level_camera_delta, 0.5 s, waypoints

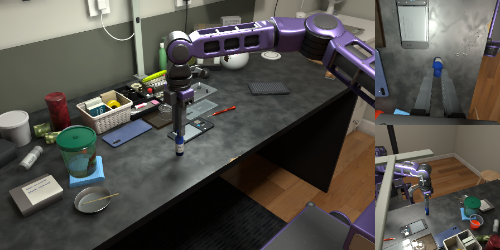R -23 526 786, -1 100 0, 65 0 -76, 14. Camera 614, 0 54 84, 100 0 0

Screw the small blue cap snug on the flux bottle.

R500510500500624500486
